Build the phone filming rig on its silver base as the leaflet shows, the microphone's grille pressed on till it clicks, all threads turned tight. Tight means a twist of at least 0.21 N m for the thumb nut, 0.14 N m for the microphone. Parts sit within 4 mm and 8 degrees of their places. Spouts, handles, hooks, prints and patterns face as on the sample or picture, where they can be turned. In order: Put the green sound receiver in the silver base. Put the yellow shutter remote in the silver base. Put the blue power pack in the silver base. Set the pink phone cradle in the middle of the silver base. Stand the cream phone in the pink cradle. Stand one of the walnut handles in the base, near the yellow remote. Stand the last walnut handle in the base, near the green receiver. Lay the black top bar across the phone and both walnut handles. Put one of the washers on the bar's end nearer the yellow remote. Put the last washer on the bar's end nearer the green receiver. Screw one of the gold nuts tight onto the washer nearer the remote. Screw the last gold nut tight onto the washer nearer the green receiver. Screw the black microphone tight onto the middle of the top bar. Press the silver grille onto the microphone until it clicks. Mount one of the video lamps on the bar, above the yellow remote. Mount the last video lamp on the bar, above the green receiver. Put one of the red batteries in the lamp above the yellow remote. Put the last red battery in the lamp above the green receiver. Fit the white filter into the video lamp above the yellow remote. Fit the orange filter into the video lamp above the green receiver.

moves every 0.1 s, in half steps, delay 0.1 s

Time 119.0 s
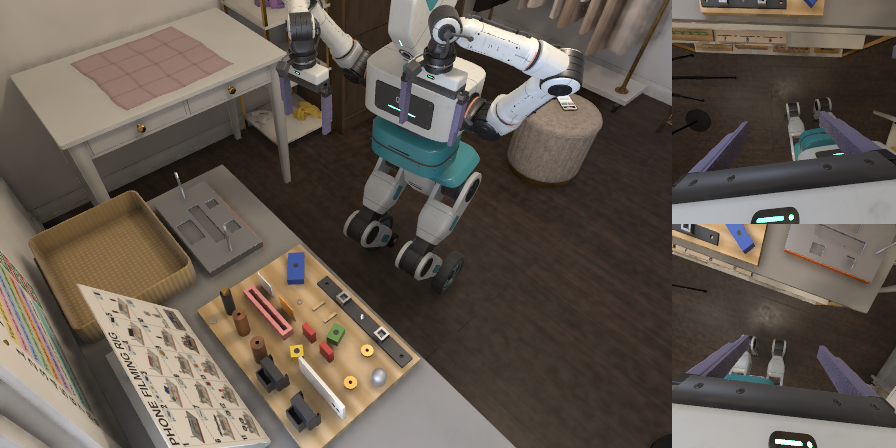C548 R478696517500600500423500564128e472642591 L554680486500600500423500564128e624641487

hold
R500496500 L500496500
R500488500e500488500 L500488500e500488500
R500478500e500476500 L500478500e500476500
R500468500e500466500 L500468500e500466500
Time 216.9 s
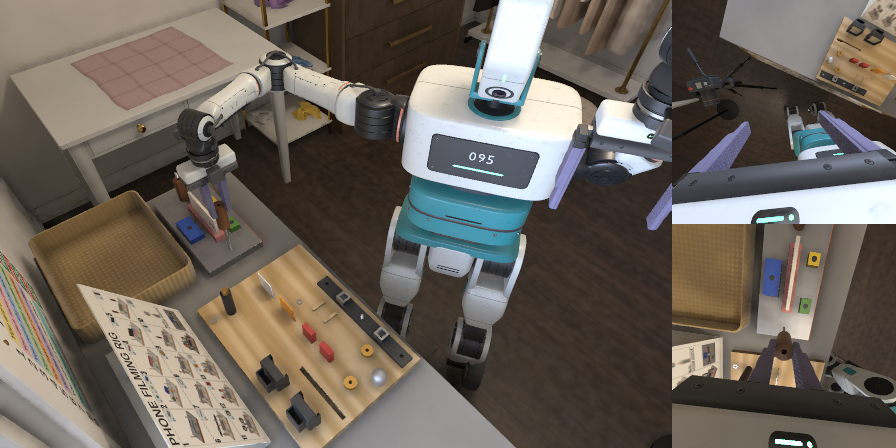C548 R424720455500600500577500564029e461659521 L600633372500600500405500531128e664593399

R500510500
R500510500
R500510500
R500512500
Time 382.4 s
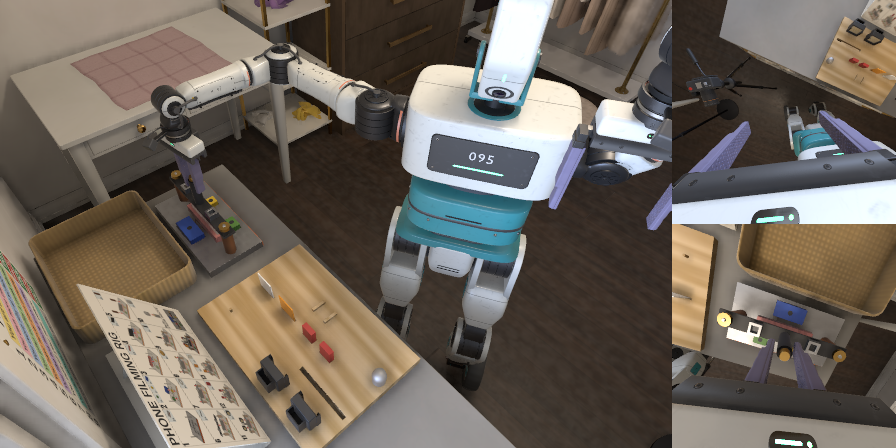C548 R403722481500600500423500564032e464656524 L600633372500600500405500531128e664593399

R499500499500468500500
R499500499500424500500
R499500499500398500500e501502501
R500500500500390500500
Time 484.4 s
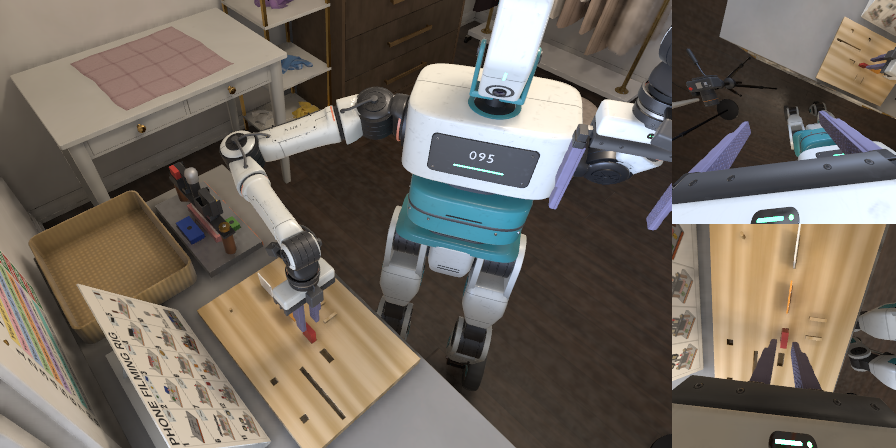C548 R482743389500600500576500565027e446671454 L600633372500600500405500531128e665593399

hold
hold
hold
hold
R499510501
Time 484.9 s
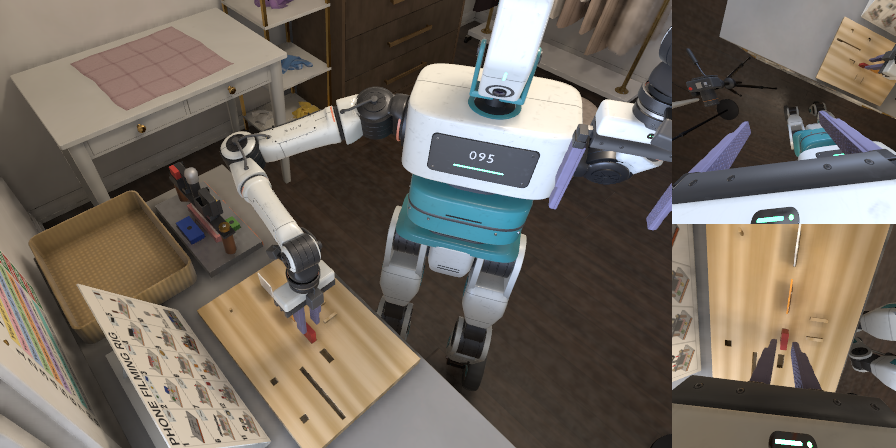C548 R482744389500600500576500565027e446672455 L600633372500600500405500531128e665593399

R499520501
R499524501500498500500
R500522503
R499520501
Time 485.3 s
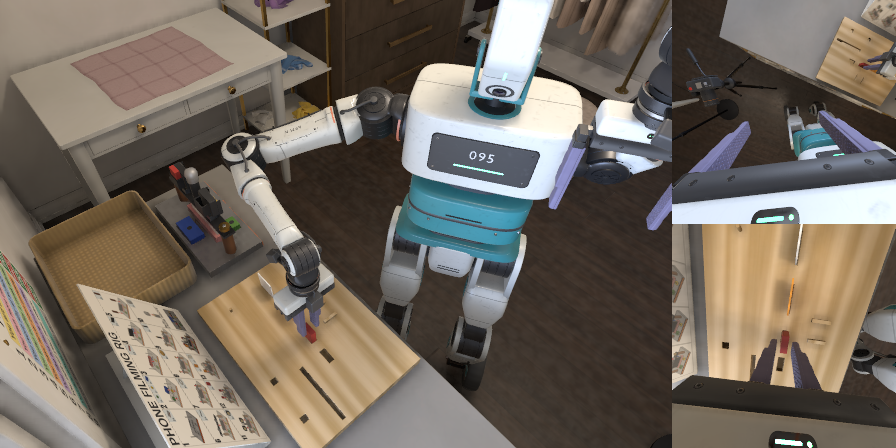C548 R482749389500600500575500566027e447673455 L600633372500600500405500531128e665593399

R500518500
R500510500
hold
R500500500
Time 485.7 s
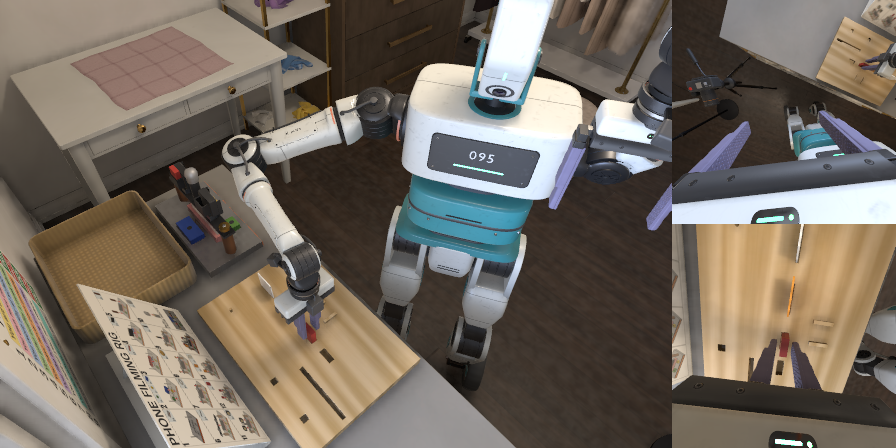C548 R482751389500600500575500566027e447674455 L600633372500600500405500531128e665593399

hold
R500500500500500500483
hold
hold
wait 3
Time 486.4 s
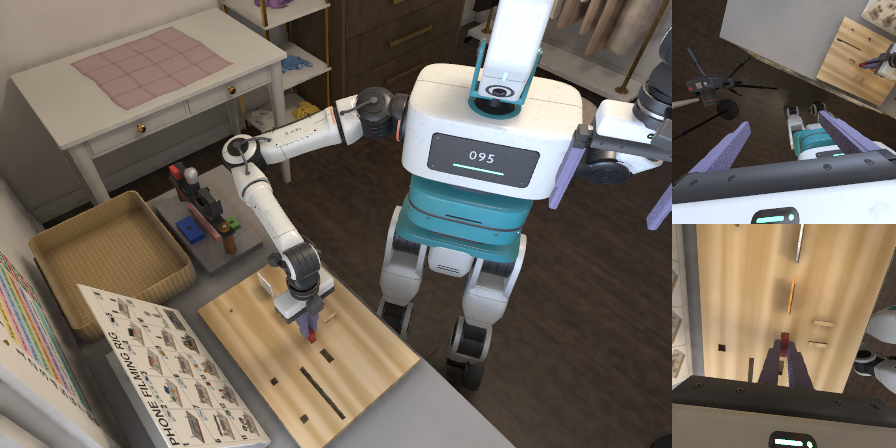C548 R482751389500600500575500566013e447674455 L600633372500600500405500531128e665593399

hold
R500500500500500500496
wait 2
R500488500
R500476500
R500464500
R497454503
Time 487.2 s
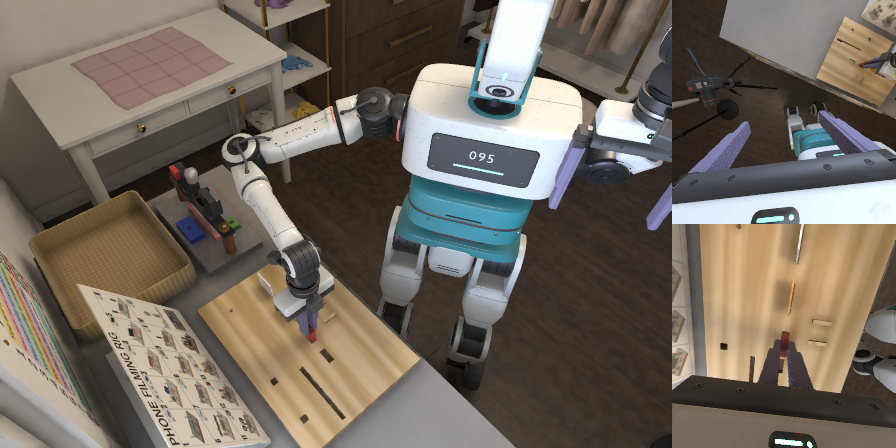C548 R482748389500600500575500566013e446673455 L600633372500600500405500531128e665593399

R490434510
R481422521
R466424539
R450436555
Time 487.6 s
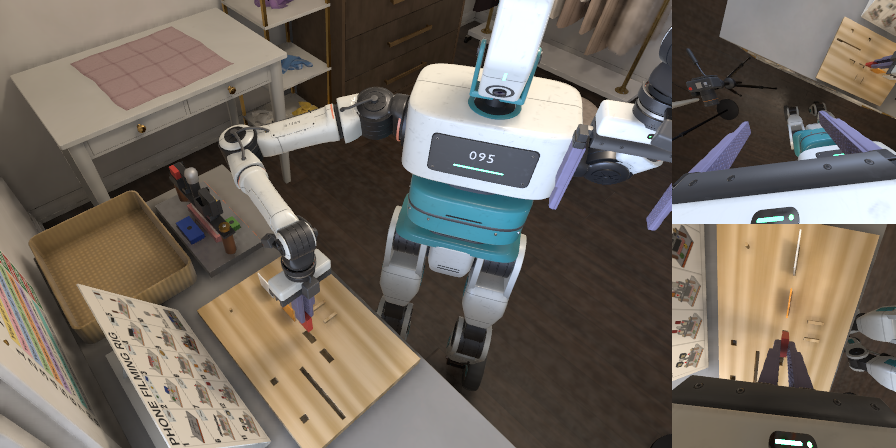C548 R479733392500600499575500566013e444666462 L600633372500600500405500531128e665593399

R440452564
R436462569
R434466570
R434466570501502501500
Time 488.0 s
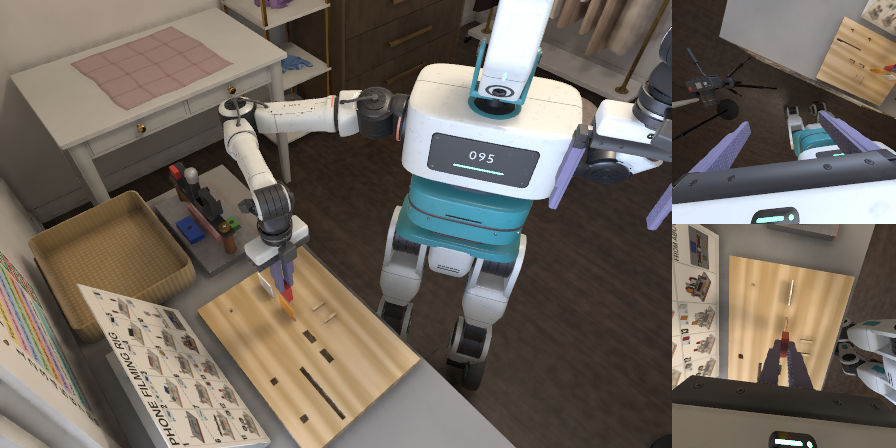C548 R465723407500600499575500566013e444659482 L600633372500600500405500531128e665593399

R434468570
R434468570
R434466570
R434464570
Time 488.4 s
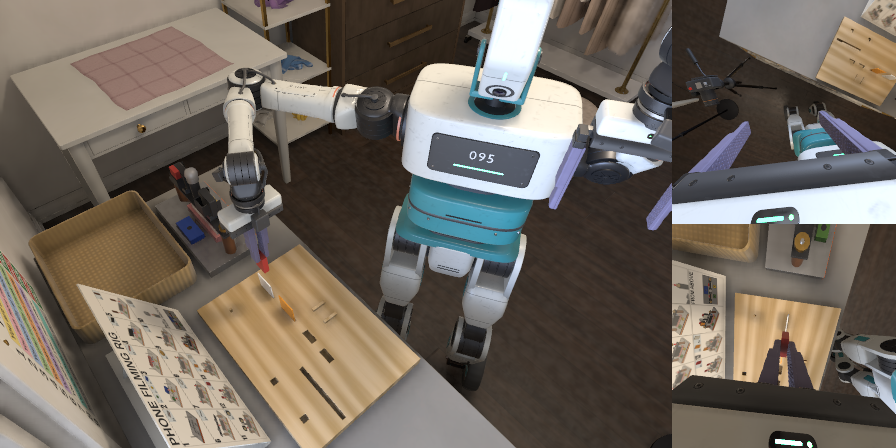C548 R450715422500600499576500565013e448652499 L600633372500600500405500531128e665593399

R434466570e528486560
R434466570e528490551
R434466570e525494543
R435466571
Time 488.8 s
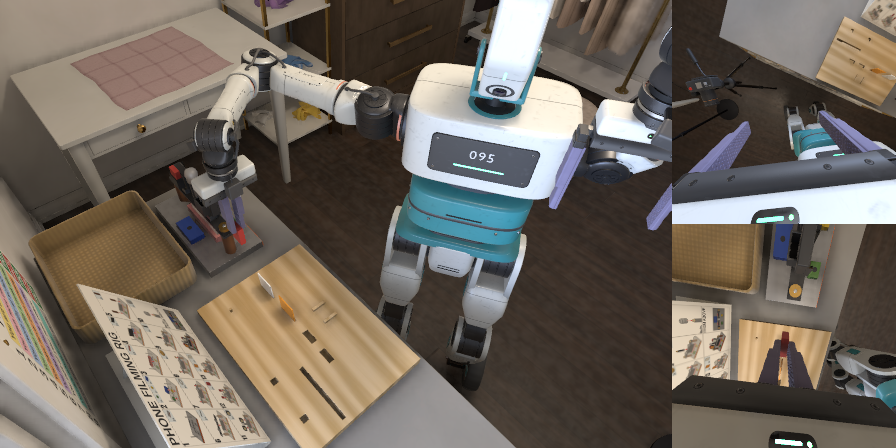C548 R436708437500600499576500565013e455649511 L600633372500600500405500531128e665593399

R434468570
R434468570
R433466571
R436470569501502501500
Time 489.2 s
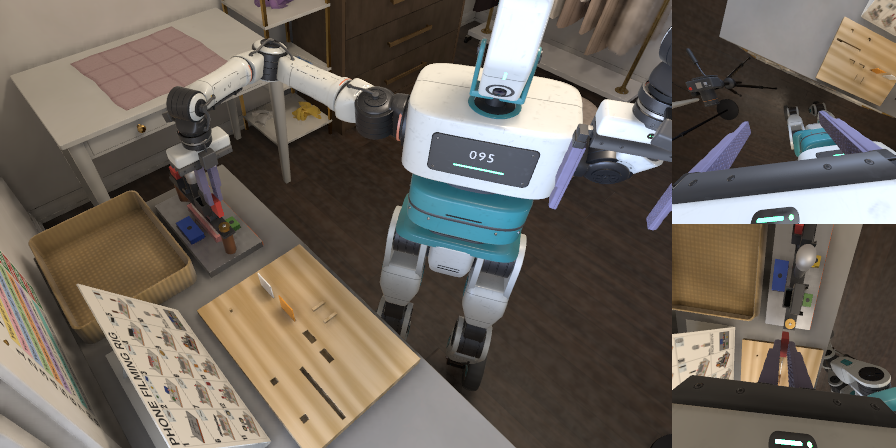C548 R421700453500600499576500565013e459648517 L600633372500600500405500531128e665593399

R447492557e511484511
R458514543e510486510
R476526524e507494507
R491528508
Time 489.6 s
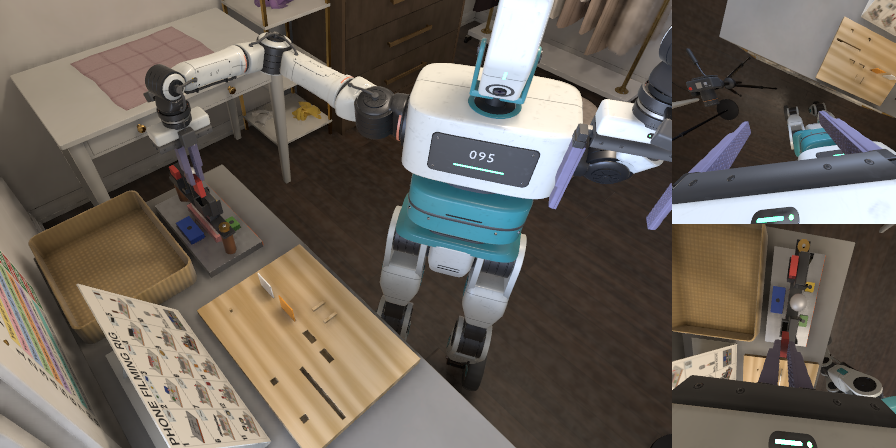C548 R410700464500600500576500564013e461645519 L600633372500600500405500531128e665592399

R499518501
hold
hold
hold
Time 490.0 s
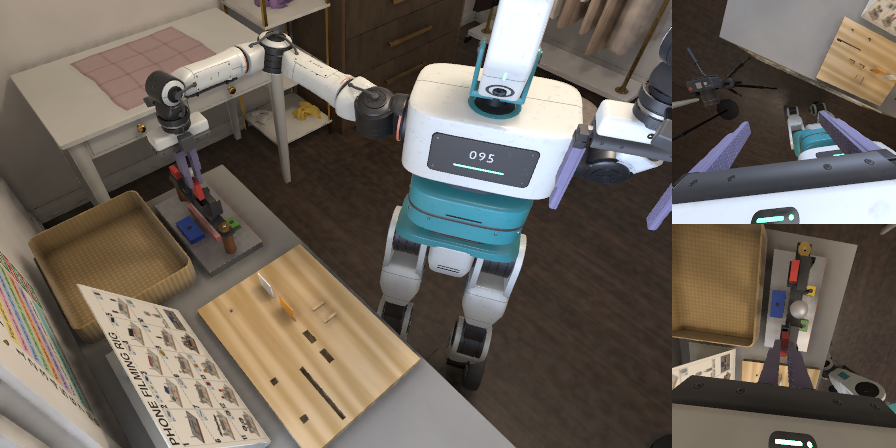C548 R410703465500600500576500564013e461645519 L600633372500600500405500531128e665593399

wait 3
R500502500
R500504500500502500500
R500508500500504500500
R500510500
R500510500
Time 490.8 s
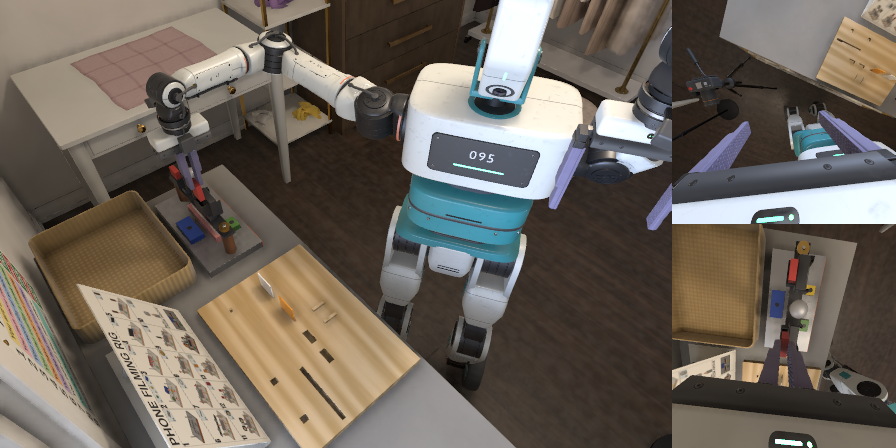C548 R410705465500600500578500563013e461645520 L600633372500600500405500531128e665593399

R500510500
R500510500
R500510500
R500510500
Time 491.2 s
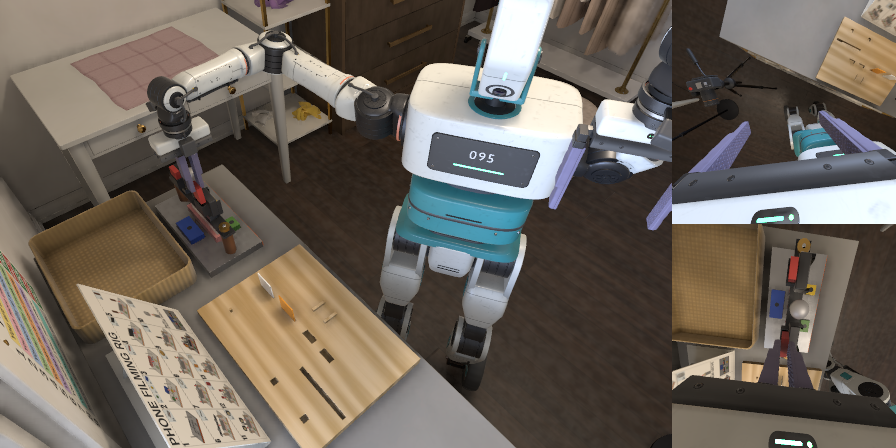C548 R410707465500600500578500563013e461645520 L600633372500600500405500531128e665593399

R500510500
R501510501
R501510501
R500510500
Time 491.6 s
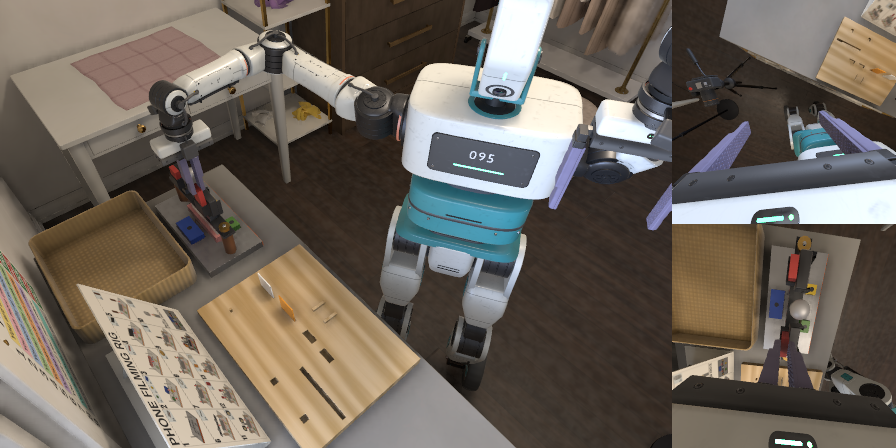C548 R410709465500600500578500563013e461645520 L600633372500600500405500531128e665593399

R500510500
R500512500
R500512500
R500510500
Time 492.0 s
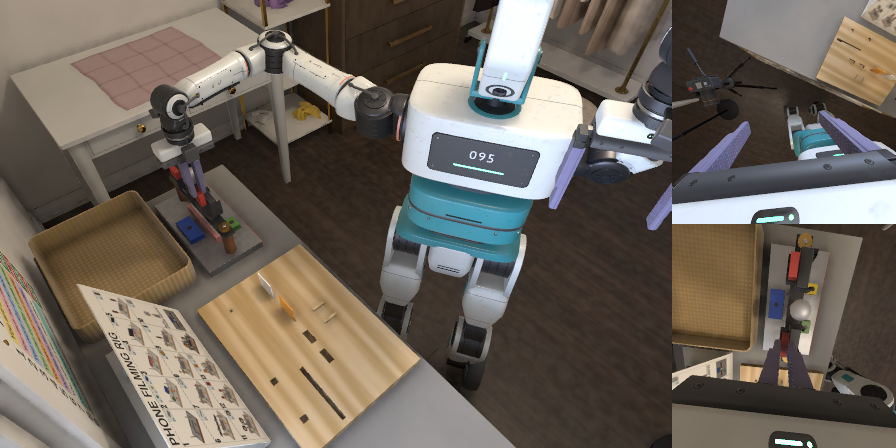C548 R410712465500600500578500563013e461645520 L600633372500600500405500531128e665593399

R500510500
R500510500
R500510500
R500510500
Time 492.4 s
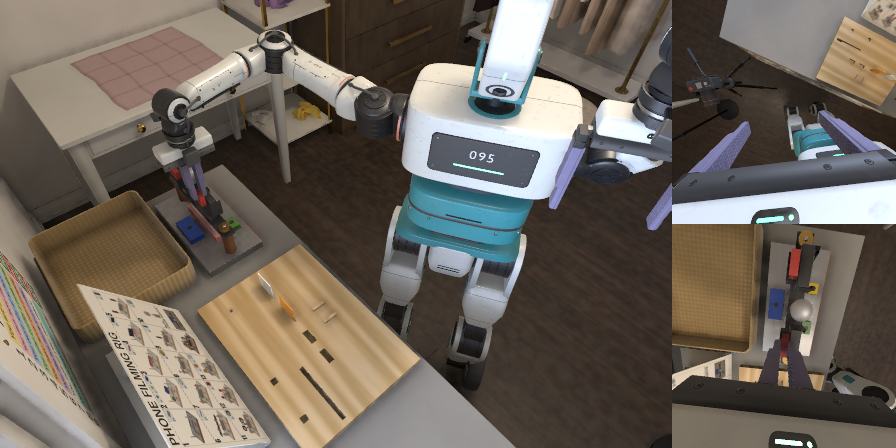C548 R410714465500600500578500563013e461645520 L600633372500600500405500531128e665593399

R500510500
R500506500
hold
hold
